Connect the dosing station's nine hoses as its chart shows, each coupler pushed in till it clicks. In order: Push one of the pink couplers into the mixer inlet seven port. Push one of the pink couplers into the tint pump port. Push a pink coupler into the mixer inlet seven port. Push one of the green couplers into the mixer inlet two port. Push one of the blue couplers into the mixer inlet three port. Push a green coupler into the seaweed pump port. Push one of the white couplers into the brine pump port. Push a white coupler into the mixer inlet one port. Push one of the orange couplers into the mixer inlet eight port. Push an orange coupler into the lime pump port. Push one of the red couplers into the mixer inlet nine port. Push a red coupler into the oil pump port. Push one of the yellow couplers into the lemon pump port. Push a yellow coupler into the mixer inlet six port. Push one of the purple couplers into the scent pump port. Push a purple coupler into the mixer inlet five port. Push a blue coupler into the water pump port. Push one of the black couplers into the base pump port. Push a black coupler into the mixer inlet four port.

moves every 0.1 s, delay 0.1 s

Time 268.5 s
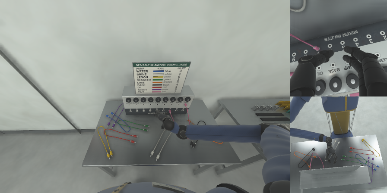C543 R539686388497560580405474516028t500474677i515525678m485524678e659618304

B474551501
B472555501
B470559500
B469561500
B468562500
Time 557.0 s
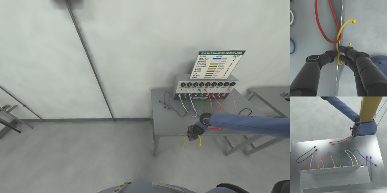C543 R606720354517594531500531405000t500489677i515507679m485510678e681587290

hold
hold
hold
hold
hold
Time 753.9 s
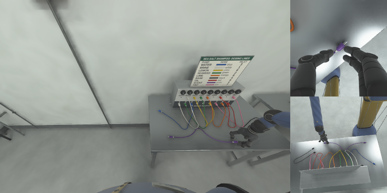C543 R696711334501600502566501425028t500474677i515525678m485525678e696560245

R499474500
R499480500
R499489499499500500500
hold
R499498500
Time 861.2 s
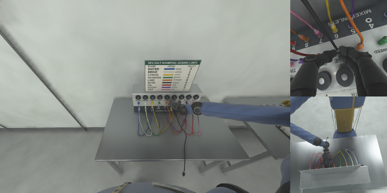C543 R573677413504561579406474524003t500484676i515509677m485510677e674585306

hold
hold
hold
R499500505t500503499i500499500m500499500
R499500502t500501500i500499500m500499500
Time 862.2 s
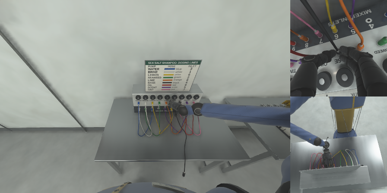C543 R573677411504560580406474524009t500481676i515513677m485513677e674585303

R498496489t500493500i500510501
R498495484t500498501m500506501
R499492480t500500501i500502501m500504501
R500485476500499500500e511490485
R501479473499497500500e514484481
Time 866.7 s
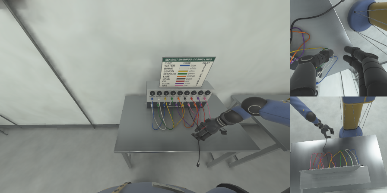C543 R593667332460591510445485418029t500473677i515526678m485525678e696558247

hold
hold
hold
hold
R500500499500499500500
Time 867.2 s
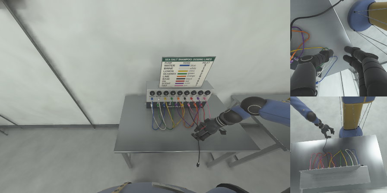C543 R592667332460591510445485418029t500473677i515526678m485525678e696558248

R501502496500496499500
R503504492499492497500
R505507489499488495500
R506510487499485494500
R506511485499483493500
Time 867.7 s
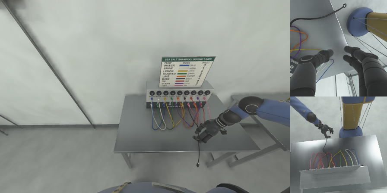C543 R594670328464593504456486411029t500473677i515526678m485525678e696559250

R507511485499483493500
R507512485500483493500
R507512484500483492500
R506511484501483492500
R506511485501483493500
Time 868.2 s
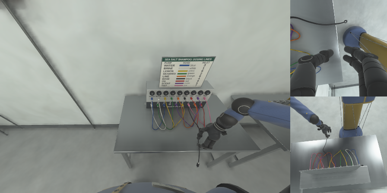C543 R599677320477597494485490402029t500473677i515526678m485525678e695561257

R507511485501483493500
R507511484502483493500
R506512484503483493500
R507512484503484494500
R507512484503484494500
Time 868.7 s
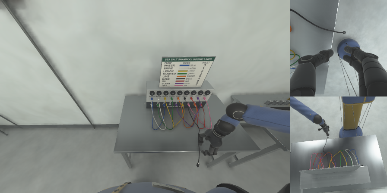C543 R603684312491599492516494402029t500473677i515526678m485525678e694564261

R507512484504483494500
R506513485504483494500
R506514484504484494500
R505515485505484495500
R505517486505483495500
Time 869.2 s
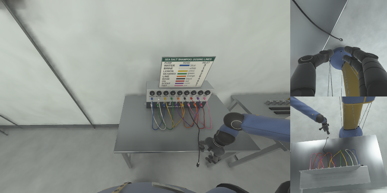C543 R608693304503600498546497411029t500473677i515526678m485525678e694567260

R505520486505483496500
R504522488506483497500
R503526488506483497500
R501531490506484497500e503500487
R499536494506485498500e501502491
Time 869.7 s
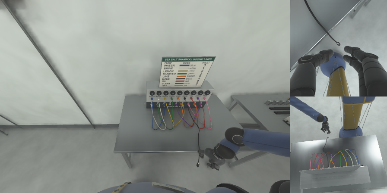C543 R611706298509599510572501430029t500473677i515526678m485525678e694569256

R499538497506487498500
R499537498505490499500
R499533500504492500500
R499529503
R498525505502498501500
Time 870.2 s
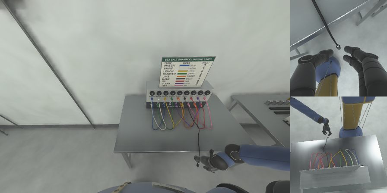C543 R611728298509598519584502446030t500473677i515526678m485525678e693577257

R498518504
R499511502
R499505501
hold
hold
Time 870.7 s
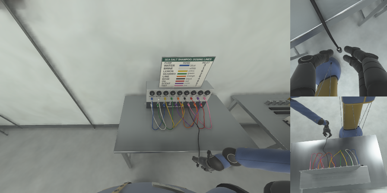C543 R611734300508598520585504447030t500473677i515526678m485525678e692580259

hold
hold
hold
R498498500
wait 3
R499503499500501500500t500501500i500498500m500499500
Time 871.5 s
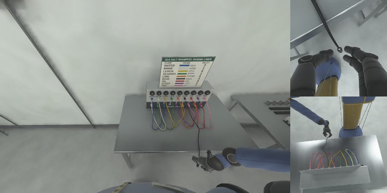C543 R611734300508598520585504447030t500473677i515526678m485525678e692580259

R499508499
R500512500499501500500t500501500
R501514500499502500500
R500515499499502500500e497507509
R500513497
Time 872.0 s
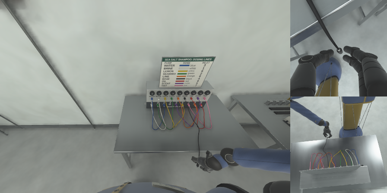C543 R611739300509598519584503445027t500474677i515524678m485524678e691583262

R500509498500501500500
R499505497
R498502498
hold
hold
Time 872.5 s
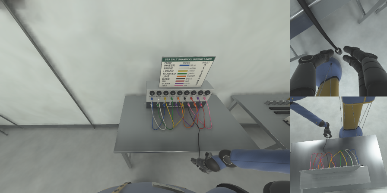C543 R611744299509598518583503444027t500474677i515524678m485524678e690586264

Rt500505500i500496500m500496500
Rt500506500i500495500m500495500
Rt500506500i500495500m500495500
Rt500506500i500495500m500495500
Rt500506500i500495500m500495500
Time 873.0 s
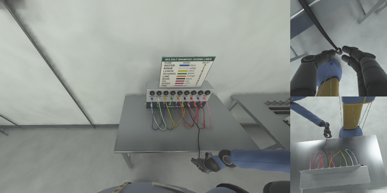C543 R611744299509598518583503444015t500481677i515519678m485519678e690586264

Rt500506500i500495500m500495500
Rt500500499i500500499m500495500
Rt500499499m500495500
Rm500494500
Ri500499500m500494500
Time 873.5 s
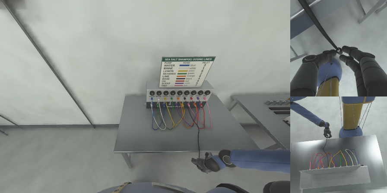C543 R612744299509598518583503444011t500482677i515519678m485512679e690586264

Rt500504498i500497499m500497498
Rt500511496i500492497m500494496
Rt500512496i500491497m500494497
Rt500508497i500492497m500496498
Rt500507497i500490496
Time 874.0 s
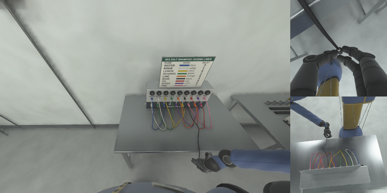C543 R611744299509598518583503444003t500486675i515519678m485504675e690586264

Rt500507497i500489496m500498499
R499498498t500508497i500488496
R499495496t500509497m500498500
R500493494t500510496i500487495m500498499
R499492493i500486495m500498499
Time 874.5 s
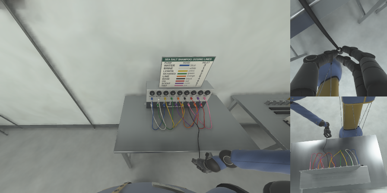C543 R612743298509598518583503444001t500486675i515519678m485502675e690585264

R499492492t500511496i500485495m500497499
Rt500511495
Ri500484494m500497499
Rt500512495i500483494m500497499
Rm500496499
Rt500513494i500482493m500496498
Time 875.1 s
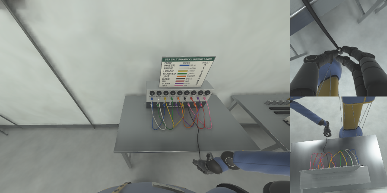C543 R612741296509598518583503444000t500487675i515519678m485500674e691584262

Rt500514494
Ri500481493m500496498
Rt500515494m500496498
Rt500515493i500480492m500495498
R499497499500501500500t500516493i500479492
R496491498499504500500m500494497
R493483498497509501500t500517492i500478491
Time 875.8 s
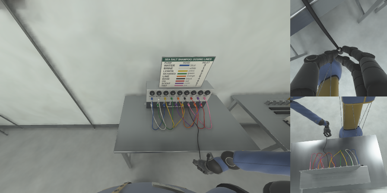C543 R611740296509598518582503443000t500487676i515519678m485499674e691584262

R490476498495513502500t500518491i500477490m500493496
R489473498494516502500t500521489i500475489m500491495
R489473500493518502500t500522489i500474489m500490495
R489474501493518503500
R489476503493518503500
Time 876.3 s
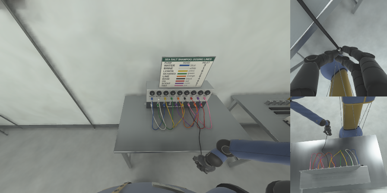C543 R606728295507600507563501423000t500488675i515519678m485498673e691581265

R489478504494518503500i500473488
R488479505494517504500e498492510
R487480507495517505500
R488481508495518505500
R489482507495518505500
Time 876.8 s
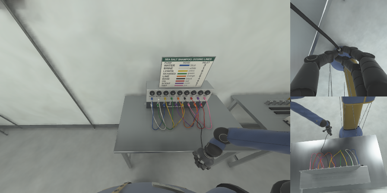C543 R600717298499600496535497406000t500488675i515519678m485498674e690578269

R489483509496517505500
R489484510497517506500
R489484511497518506500
R489484510497518507500
R489485512498517507500
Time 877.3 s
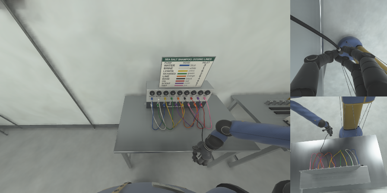C543 R594707304484598492500492400000t500488675i515519678m485498674e691573267

R490485512499517507500
R491485513499517507500
R491486513500517507500
R491487514500518507500
R491487515500518507500
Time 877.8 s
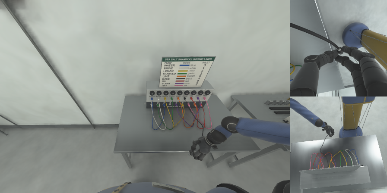C543 R589701311472596497472488405000t500488675i515519678m485498674e693570262

R491487516501517507500
R492488516502517507500
R493488516502518507500
R493489516503518507500
R494489517503518507500t500520490i500472488
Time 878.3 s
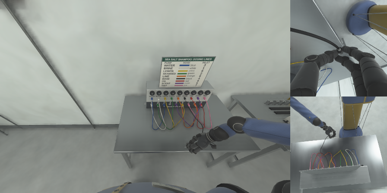C543 R585694321461592510444484419000t500488675i515519678m485498674e695567255

R494489518504517506500
R495489519504517506500
R496489519504518506500
R497490519505518506500
R497490519506518505500
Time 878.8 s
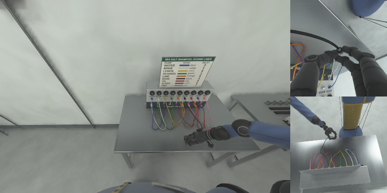C543 R583689333457586529422481440000t500488675i515519678m485498673e695564250

R498490520506518505500
R499491521506518505500
R500492522506517504500
R501492522506517503500
R501492523506518503500
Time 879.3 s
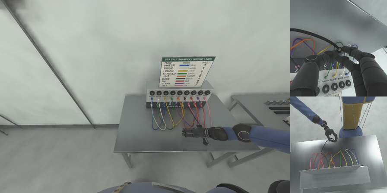C543 R583684346463578550408478466000t500488675i515519678m485498673e696565249

R501492524507518503500e499505509
R501493526508518503500
R501494530508518502500
R500498534507518501500
R500500539507518501500
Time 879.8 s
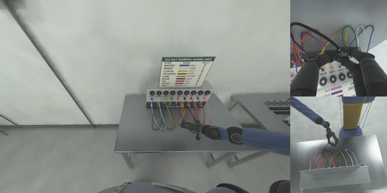C543 R585681362479570568403475495000t500488675i515519678m485498673e694570256

R500504543507516500500
R499507544506513499500i500472487e487524536
R498510544504510499500e485521537
R497512543503508499500e484520535
R497513539503507499500e485519530
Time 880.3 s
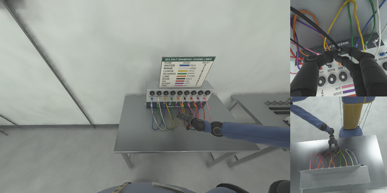C543 R586685386496563578405474516000t500488675i515519678m485498673e688582274

R496512537503505499500e485517528
R494513534502504499500
R492513531501503500500
R490513527
R488512523
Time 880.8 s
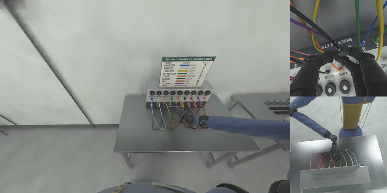C543 R585693405502560580406473522000t500488675i515519678m485498673e679592289

R486511520t500524487i500476490
R486510518
R486509517e486509518
R485508515e486508518
R487506512
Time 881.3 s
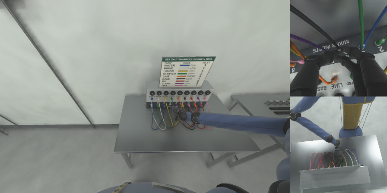C543 R578700416502560580406473522000t500488675i515519679m485498674e672599300

R491504508
R495501503
hold
hold
hold
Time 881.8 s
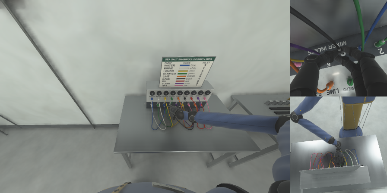C543 R575701419502560580406473522000t500488675i515519679m485498674e669601304

R498499500
R498499502
R498499503500500499500
R498499504
R498499504500499499500
R498499504
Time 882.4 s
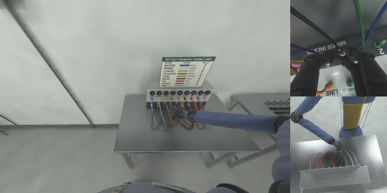C543 R575702421502560580406474522000t500488675i515519679m485498674e668601305

R498499504
R497499505499500500500
R497499505
R498499504
R498498504
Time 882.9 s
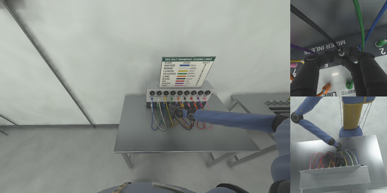C543 R574702424501561579406474521000t500488675i515519679m485498674e667601306

R498498505
R499499505
R499499505
R499498505
R498498504
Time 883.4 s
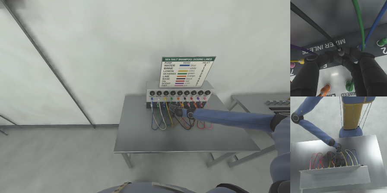C543 R574702426501561580406474521000t500488675i515519679m485498674e666602307

R499499504
R499499505
R499499506
R499499506
R499499505e498498504
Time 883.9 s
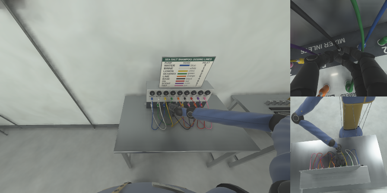C543 R574702428500561580406474521000t500488675i515519679m485498673e666602308

Re498498504
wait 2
R499499503t500522488i500476490m500492495
R499499501t500514493i500483493m500500499
R499499500t500499499i500495497m500514503
R499499499t500490501i500502499m500518503
